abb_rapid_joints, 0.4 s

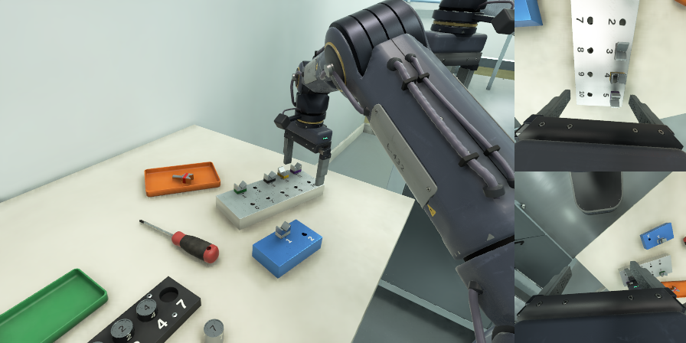R joints -29 30 7 79 -19 83 41, 449 -25 273, -1 0 -100, 3 100 0, 110. L joints -10 65 3 50 -24 71 -58, 640 95 58, 0 0 -100, 98 20 0, 110. Torso joints 501. Camera 56 470 444, 79 -34 -50, -37 -93 4
T_ROB_R: MoveAbsJ [-29.0,30.2,6.7,79.2,-19.4,83.3,41.4], vmax, fine, tool0;
T_ROB_R: g_MoveTo 110.0;
T_ROB_L: MoveAbsJ [-10.2,65.1,3.2,49.9,-23.8,70.8,-57.5], vmax, fine, tool0;
T_ROB_L: g_MoveTo 110.0;
Set_torso [501.1];

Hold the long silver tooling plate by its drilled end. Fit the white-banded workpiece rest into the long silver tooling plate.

T_ROB_R: MoveAbsJ [-26.7,44.1,3.3,66.3,-12.1,83.5,54.9], vmax, fine, tool0;
T_ROB_L: MoveAbsJ [-1.3,53.6,11.3,63.4,-22.1,70.1,-82.0], vmax, fine, tool0;
T_ROB_L: g_MoveTo 70.0;
